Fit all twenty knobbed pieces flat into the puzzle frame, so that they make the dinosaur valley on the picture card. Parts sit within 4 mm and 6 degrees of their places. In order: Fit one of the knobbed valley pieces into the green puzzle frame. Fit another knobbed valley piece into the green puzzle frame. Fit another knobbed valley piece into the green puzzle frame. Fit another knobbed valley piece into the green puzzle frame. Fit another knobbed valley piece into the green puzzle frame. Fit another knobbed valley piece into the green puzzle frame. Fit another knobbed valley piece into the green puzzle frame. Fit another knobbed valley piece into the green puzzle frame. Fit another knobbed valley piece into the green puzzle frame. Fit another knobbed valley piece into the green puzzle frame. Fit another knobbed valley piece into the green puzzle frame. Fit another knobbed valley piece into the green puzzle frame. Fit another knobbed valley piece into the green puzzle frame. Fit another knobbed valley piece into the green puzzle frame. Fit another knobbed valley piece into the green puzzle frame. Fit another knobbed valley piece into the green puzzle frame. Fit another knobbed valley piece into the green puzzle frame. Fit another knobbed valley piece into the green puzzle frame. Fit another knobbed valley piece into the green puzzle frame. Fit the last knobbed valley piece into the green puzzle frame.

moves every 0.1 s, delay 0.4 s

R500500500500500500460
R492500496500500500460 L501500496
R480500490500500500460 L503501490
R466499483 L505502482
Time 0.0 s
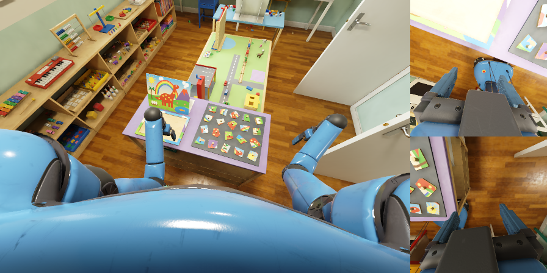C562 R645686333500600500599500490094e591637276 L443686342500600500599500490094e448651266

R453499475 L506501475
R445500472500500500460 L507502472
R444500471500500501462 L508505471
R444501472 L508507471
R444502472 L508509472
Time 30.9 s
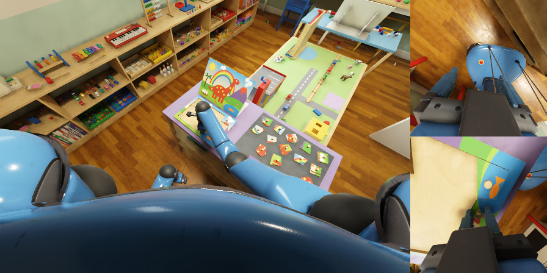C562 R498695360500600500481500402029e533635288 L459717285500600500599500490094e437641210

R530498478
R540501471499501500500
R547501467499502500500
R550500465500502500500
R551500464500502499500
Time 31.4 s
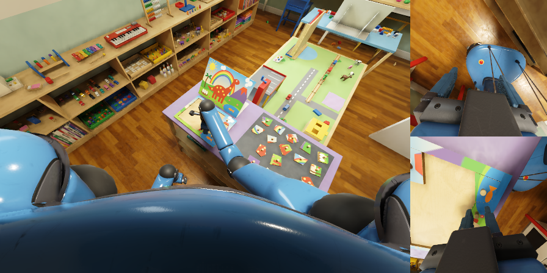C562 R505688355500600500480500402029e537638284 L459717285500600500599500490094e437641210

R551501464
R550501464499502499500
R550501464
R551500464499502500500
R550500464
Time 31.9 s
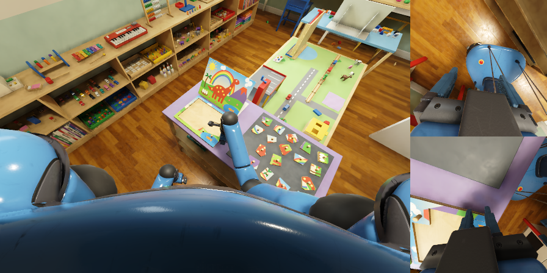C562 R531688337500600501477500403029e550649264 L459717285500600500599500490094e437641210

R549501465500502499500
R541501471
R531500479
R520500487
R511501493499501499500
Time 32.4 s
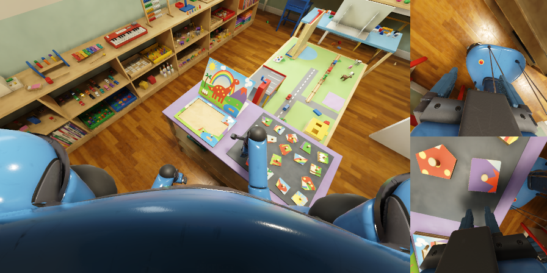C562 R559688317499600500474500403029e556652242 L459717285500600500599500490094e437641210

hold
hold
R501500500
hold
R500501500
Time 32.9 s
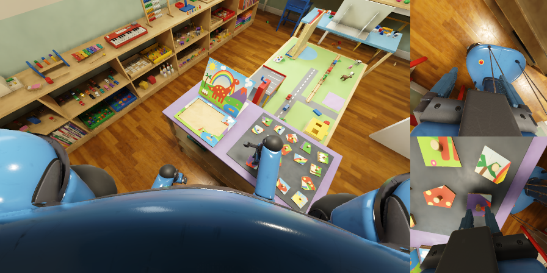C562 R572689308500600500472500404029e555651233 L459717285500600500599500490094e437641210

R499508500
R500516500
R500516500
R500511500
R500505500
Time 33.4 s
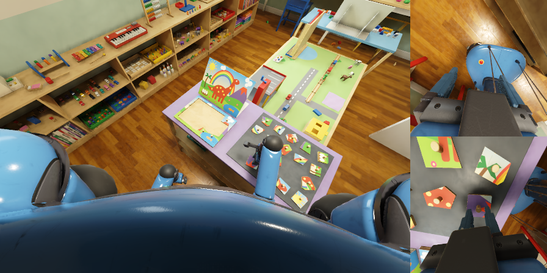C562 R572689308500600500472500404029e555651233 L459717285500600500599500490094e437641210

R500501500
hold
hold
R500500500500500500472
hold
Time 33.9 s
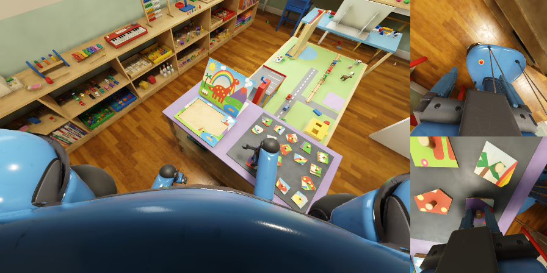C562 R572696308500600500472500404029e555651232 L459717285500600500599500490094e437641210

hold
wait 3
R500495500
R500488500
R499483502500498500500
R497481504500494500500
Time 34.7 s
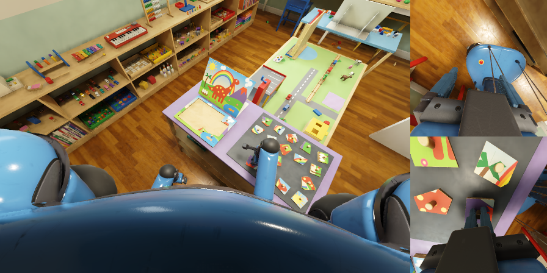C562 R572696308500600500472500404013e555651232 L459717285500600500599500490094e437641210

R493485509500487500500
R489491516500478500500
R485496523500470500500
R481499528500462501500
R478499531500457501500
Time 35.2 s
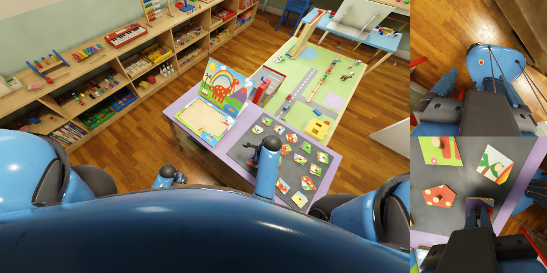C562 R571689309500600500476500403013e555652234 L459717285500600500599500490094e437641210

R478499532500456500500
R478500532500456500500
R478500532501456501500
R478499531501457501500
R478499531500456500500
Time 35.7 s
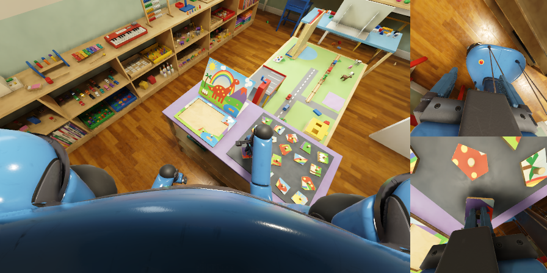C562 R562686322500600500538500407013e557652246 L459717285500600500599500490094e437641210

R478499532500456500500
R478499532500456500500
R478499532501456500500
R478500532501456501500
R478500532500456501500
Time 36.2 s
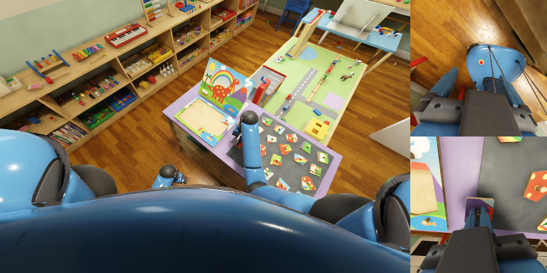C562 R549687340500600499595500468013e555649263 L459717285500600500599500490094e437641210

R478499531500456500500
R481499528501460500500
R484499524501467500500
R488499517501476500500
R493499510500485500500
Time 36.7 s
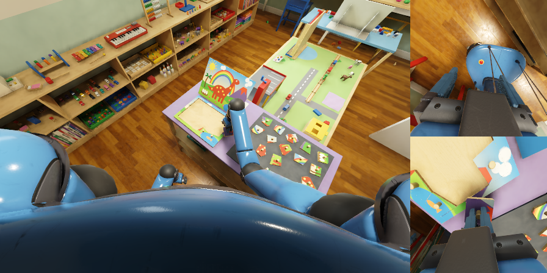C562 R537687358500600499586500550013e550642281 L459717285500600500599500490094e437641210

R496499505500492500500
R498499502
R500499501501499501500
hold
R500500500500500500500
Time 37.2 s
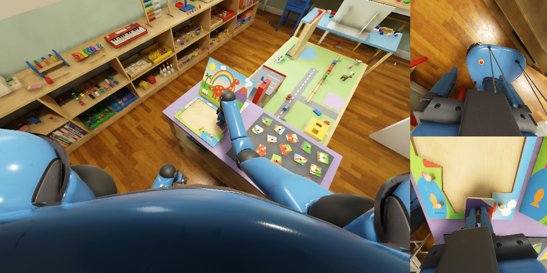C562 R529686369500600500547500589013e546635292 L459717285500600500599500490094e437641210

hold
hold
R500509499
R501518499
R501518499
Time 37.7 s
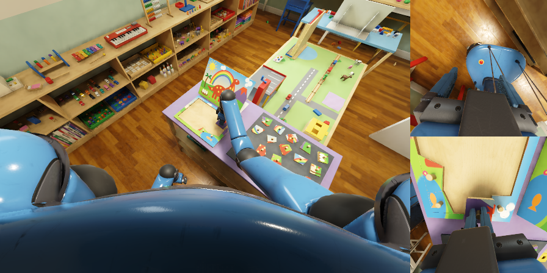C562 R529686370500600500544500590013e545635292 L459717285500600500599500490094e437641210

R500514500
R501510500
R502506500
R502503500
R501502500
